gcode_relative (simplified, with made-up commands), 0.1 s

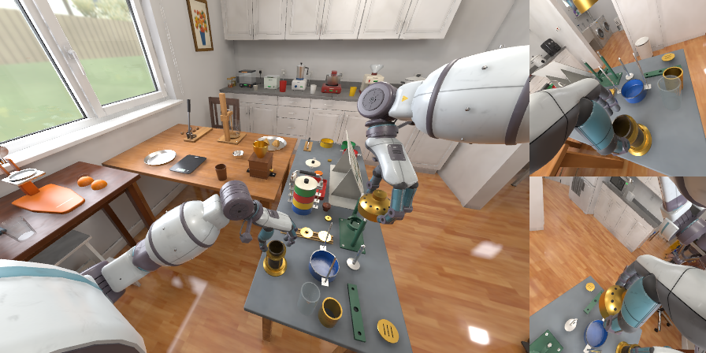R 638 -44 363, 0 1 -100, -86 -52 -1, 72, tips 24 10 153, 30 102 154, 5 103 154. L 528 194 143, -1 -1 -100, -75 66 0, 65, tips 21 -15 154, 30 -101 155, 6 -101 155. Base. Camera 189 44 703, 70 41 -59, 51 -86 0

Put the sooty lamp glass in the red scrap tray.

T1 G91 G1 X0.0 Y0.0 Z0.0 A0.0 B0.0 C0.0 S56.9
T2 G91 G1 X-0.2 Y0.4 Z-2.6 A0.0 B0.0 C0.0 S64.7
